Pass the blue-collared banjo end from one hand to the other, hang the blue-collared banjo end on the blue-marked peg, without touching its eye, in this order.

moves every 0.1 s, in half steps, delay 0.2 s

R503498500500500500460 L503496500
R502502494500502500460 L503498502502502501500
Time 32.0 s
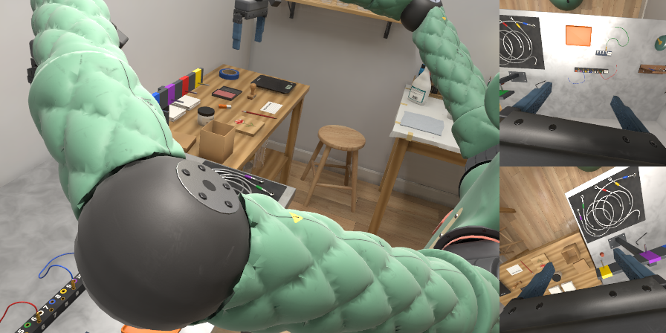C532 R508591568500600500446500416110e634554576 L436586417500600500447500415110e493551305

R504512485500508500460 L504502505500506503500
R503526470500514500460 L504508508502514504500
R503540454500522500466 L505514514505520506500
R501556440500528500500 L507520518505526509500
R502566428500534500500e477506497 L506522522507532510500
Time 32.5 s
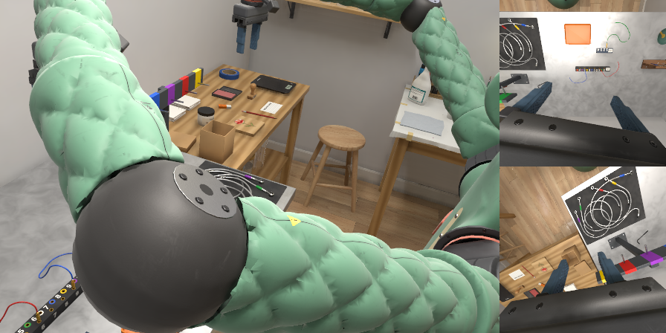C532 R508596563500600500440500420045e634555576 L436588419498600501440500420110e493552305

R501572423499536502500e472502494 L506526525509534512500
R501572420499538502500e468502493 L506526525509536512500
R503572421500538500500e463506492 L506524525507536513500
R501572420500538500500e459506491 L508524526507534513500
R500572422499536502500e456506489 L509524525507534513500
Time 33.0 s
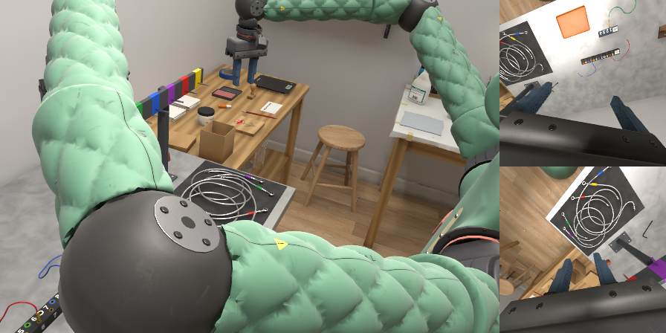C532 R508615543500600500417500444040e631555576 L436595425489599510419497442110e491557303

R501572420499538502500e451506488 L510520526506534515500
R503572421499538502500e447506484 L510522526506534515500
R503574421499538502500e442504480 L510522526506536515500
R503574421500538500500 L512522524505536514500
R503572421500538500500 L512520524505534514500e490514507
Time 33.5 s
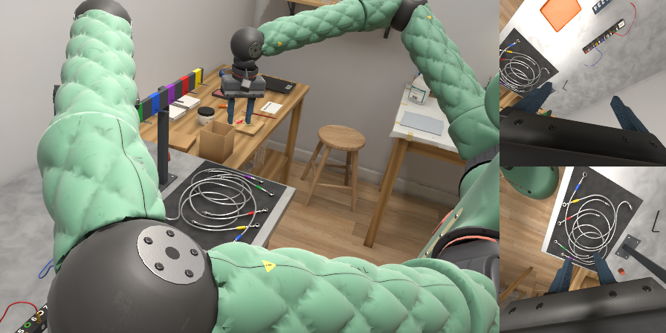C532 R507635522500600501403500476040e622554572 L438602432482596521405488470110e489562301

R500572422499538502500 L512520524506534515500
R501574420499538502500e428510469 L513518525507534518500
R501572423499538502500e425506463 L514518524505534516500
R501574420500538500500 L515516524504534518500
R501572423500538500500 L515516524505532519500
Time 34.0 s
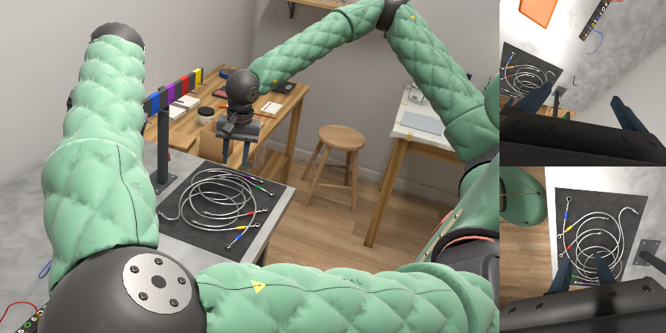C532 R507656500500600501401500512040e607553565 L440609438476592532403475501110e488567299

R503572421499536502500 L515516524507532518500
R502566428499534502500e424518454 L516514522505530516500
R502560436499532502500e428516452 L515512519503528515500
R501540453499524502500 L512508514501520511500
R503528467500516500500 L510506510502514507500
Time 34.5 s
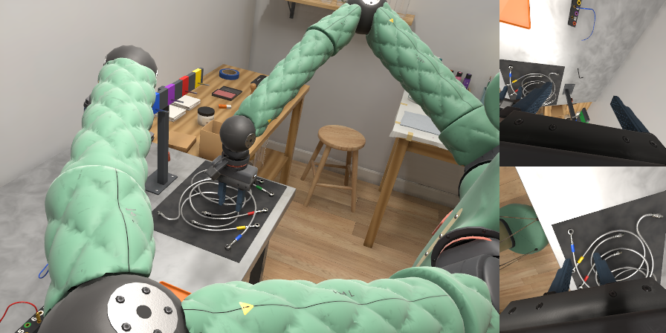C532 R506676479500600501410500545040e588554553 L443614444473586543413459527110e486572297

R503514482500508500500 L507500508502508504500
L505498504
R503498500
hold
hold
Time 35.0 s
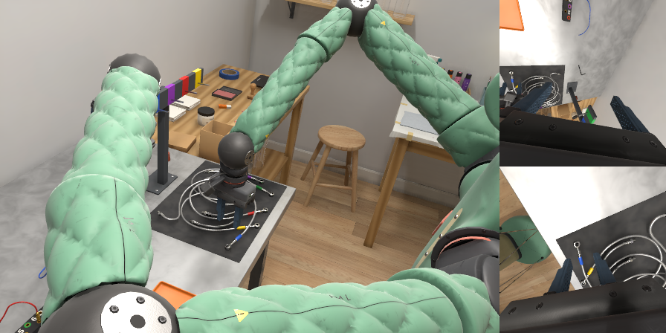C532 R506682473501600501416500554040e580555547 L444616446473584546418455535110e485574297

L503496500
hold
R504494501 L507492500
hold
hold
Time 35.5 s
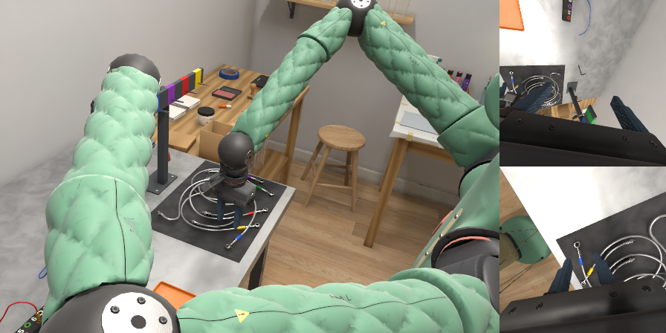C532 R506682473500600500416500554040e580555547 L444615446473584546418455535110e486574297

hold
hold
R509508505
R517520511499502502500
R527534518499504502500
R533546526500506500500
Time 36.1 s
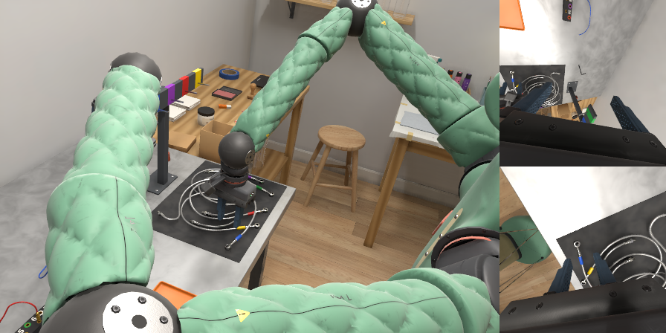C532 R507682473500600501416500554040e581555548 L445615446473584546418455535110e486574297

R533552526500506500500e500558536
R529550522e501568541 Le497496510
R521546516500502500500e495558529
R511532506e489550517
R506522499e493552520
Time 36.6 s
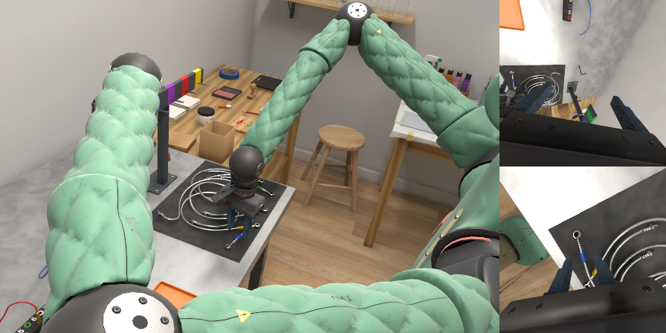C532 R514695479500600500418500557040e583565555 L445615446473584546418455535110e486573297

R503514500e495548519
Re497532513
R503500502
hold
R503498500500500500460
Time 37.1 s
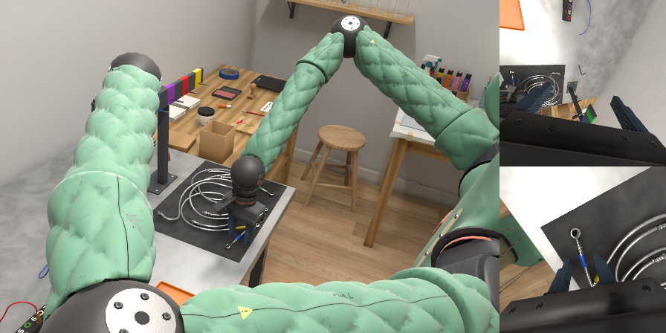C532 R515701480500600500418500557040e583574560 L445615446473584546418455535110e486573297

hold
hold
hold
hold
hold
hold
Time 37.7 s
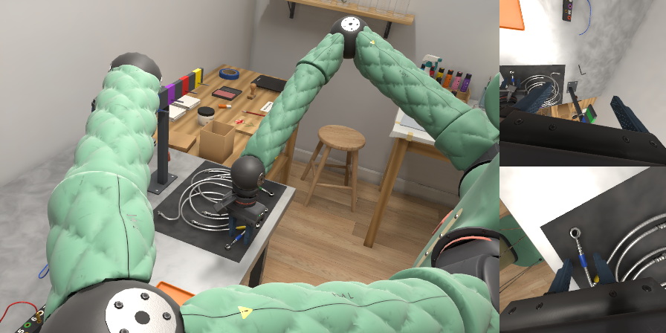C532 R515701480500600500418500557040e583574560 L445615446473584546418455535110e486573297

hold
hold
hold
hold
hold
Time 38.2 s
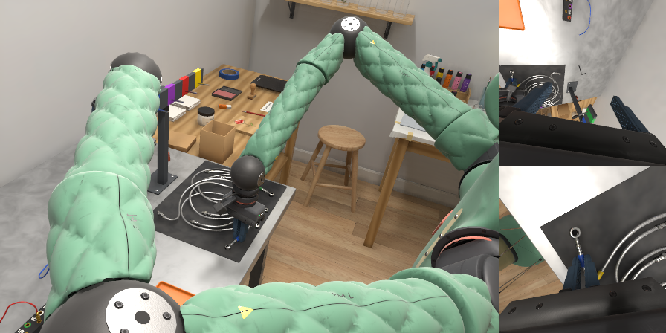C532 R515701480500600500418500557008e583574560 L445615446473584546418455535110e486573297

R502488501 L505498504500504503460
R502478501 L505502506501508506460
R502466501498500503500 L509506512501514511460
R500454500495500504500 L512508514503520515460
R497440500488498506500e533492520 L517510518504524518460
R496428499481496508500 L517512521504528521468
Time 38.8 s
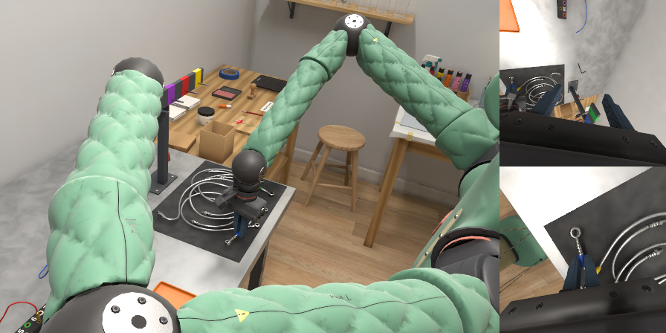C532 R515696480499600499418500557008e585573561 L445616448472583549423450541070e486574297

R493422500474494510500 L520512523506530522500
R490424500470494512500 L520512523506530522500e492516504
R489422501467492513500 L521510521506530522500
R487420500466492514500 L523510520505530524500
R487424500466492514500e556552546 L521512519504530524500
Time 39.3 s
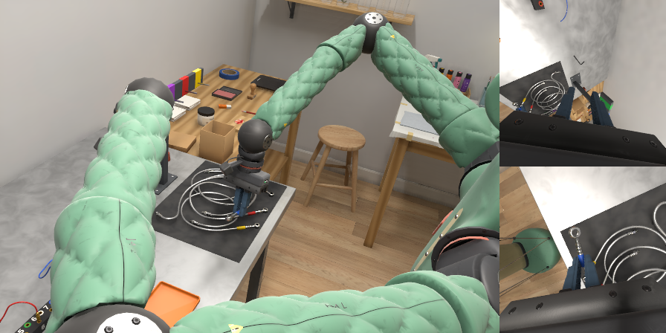C532 R513677480491597478415504553008e600572571 L450620453472575560448435555030e485578295

R488430499466492514500e548556539 L521508519506530525500
R488440499466492514500e540566536 L524508518506528525500
R489450501466492514500e537572534 L525508517506528525500
R489462501465492513500 L527506518506528525500
R489470501465492513500 L527506518508528526500
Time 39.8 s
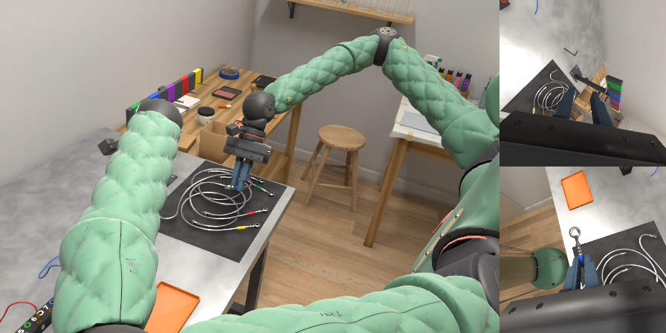C532 R509659480482584449411508545008e616584582 L455624458474565571480424562030e484583294

R489474501466494514500 L525506517508526526500
R488474503466494514500 L526506515508524526500
R490476503466492514500 L528506516508524526500e493508510
R489476504466492514500 L529506515508524526500
R489474504466492514500 L529504515509524527500
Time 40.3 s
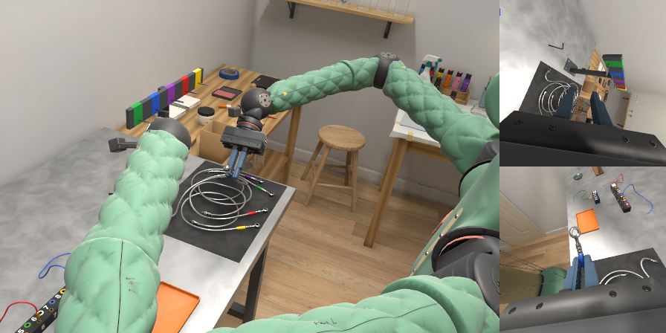C532 R505651481477561424407509536008e624604589 L461626463478554581515420558030e484587292

R490474503466492514500 L529506515509524527500
R491474505466492514500e496588495 L529504515509524527500
R491474505463492515500e496590492 L530504513510524530500
R491472505463492515500 L531502512510522530500
R491474505466492514500 L533502510511522529500
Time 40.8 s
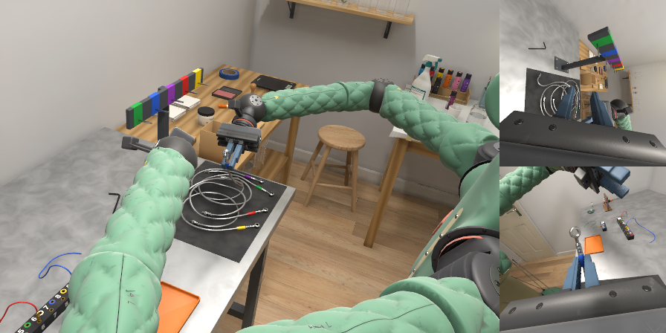C532 R501644482477532408404506526008e627626590 L468628467485542589547424544030e483590292

R492476507470494512500 L534502511512522530500
R495480504474494510500 L533502510512520530500
R498484503481496508500 L533502510512520530500
R499490502488498506500 L534502508512520530500
L534502508514518531500
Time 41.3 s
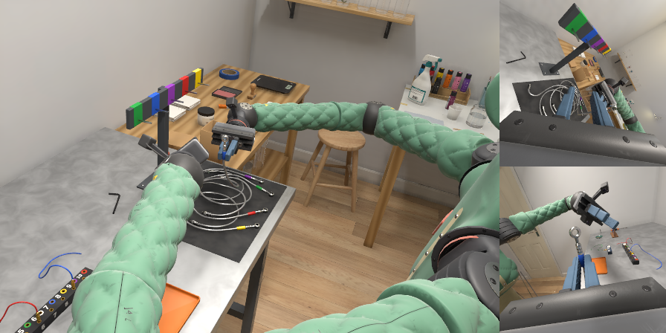C532 R499639484480504402402501520008e626646587 L476629470493530595574437525030e482596292

R503494500499498502500 L534500508514518531500
L534500506514518531500
L535500507516518532500
R503498500 L535500504517516531500
L535500504517514531500
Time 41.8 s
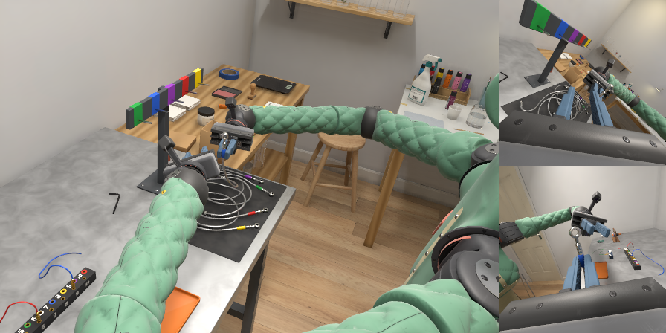C532 R498638484481500402402500519008e625649586 L484630471503517599592460504030e481605292

L535500504517514531500
L536500502516516528500
L533498503515514527500
L528498504513510523500
L519498502509508515500
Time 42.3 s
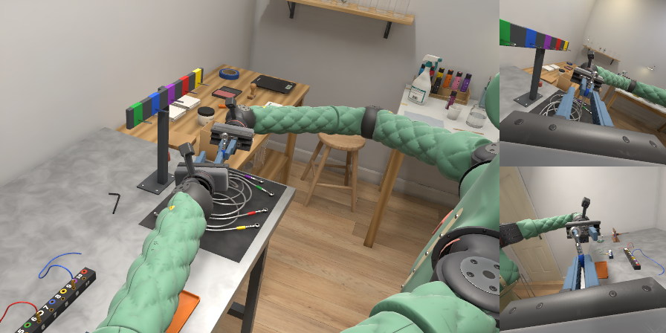C532 R498638484481500402402500519008e625649586 L493631472514504599598488487030e480620292

L514498501507506510500
hold
hold
L503498500
hold
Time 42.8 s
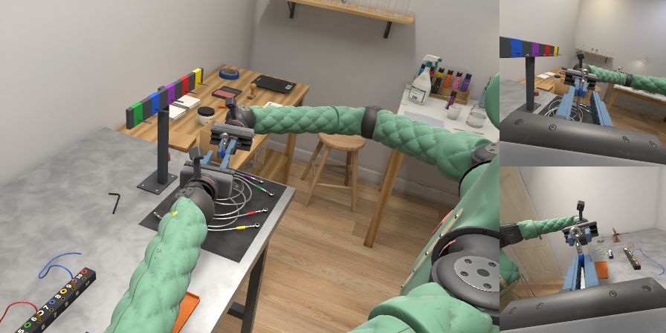C532 R498638484481500402402500519008e625650586 L496631473519500598598500481030e480627293

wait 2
L506498512
L506496525
L509496540
L512496547
L512498547499498502500
L509496540
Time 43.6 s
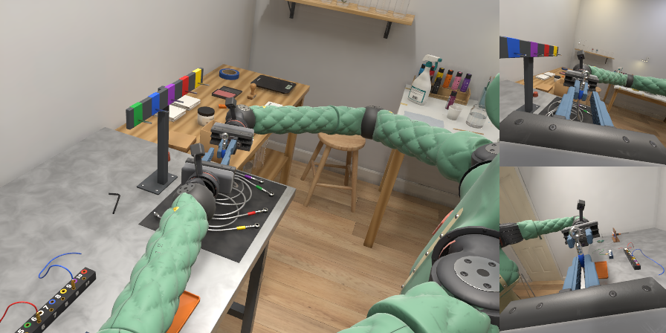C532 R498638484481500402402500519008e625650586 L497631478519500598598500481030e477628298

L509496527
L506496515
L505498506
hold
hold
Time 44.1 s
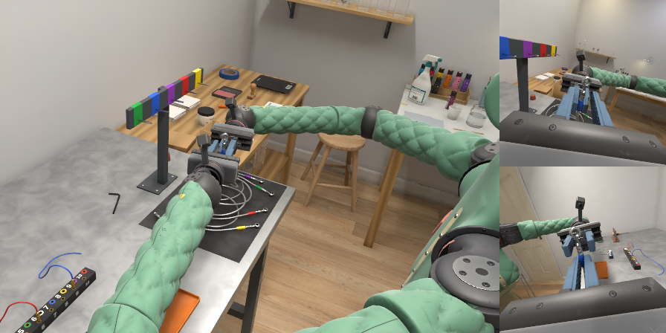C532 R498638484481500402402500519008e625649586 L499631487518500598598500482030e473630307

L503496500500500500470
hold
hold
L503498500
hold
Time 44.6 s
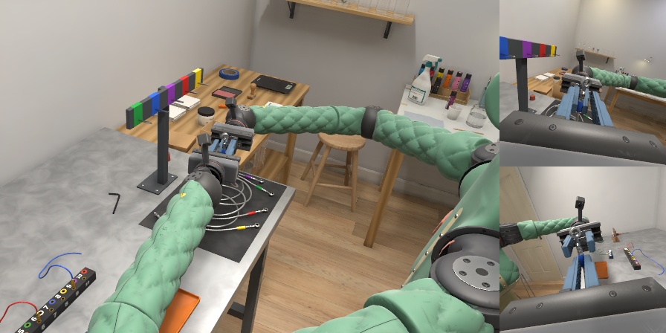C532 R498638484481500402402500519008e625649586 L499631487518500598598500482025e473631308

hold
hold
hold
R503496500500500500526
hold
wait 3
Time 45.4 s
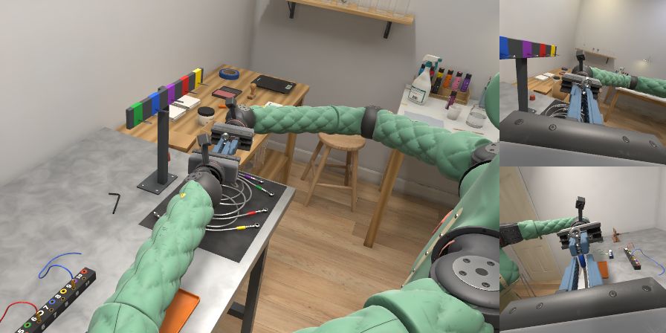C532 R499638484482500402402500518027e625649586 L499631487518500598598500482008e473631308

R503498500
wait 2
R504498511500500500535
R506498522 L502498501
R512496540e516500505 L499498504500496500500
R517498556e522496507 L495498506500490500500
R523498575e533494510 L490496513500484500500
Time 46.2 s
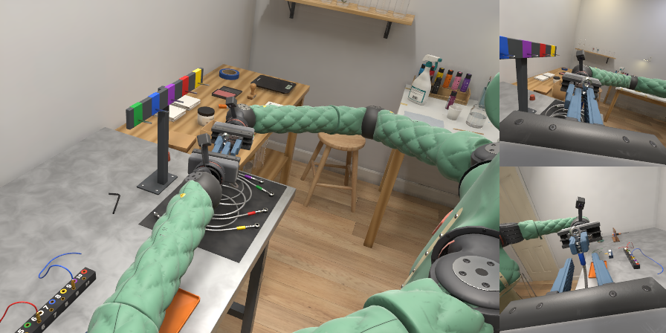C532 R499638486482500402402500518034e626650586 L499631487518500598598500482008e473631308

R527498584e538498509 L485496519499478502500e498558526
R530498592e541498509 L480500523497470500500e498570536
R533498588e541498509 L475500523498464499500
R533496588e535498507 L472498524498462499500
R531496587e534498506 L472498524498462499500
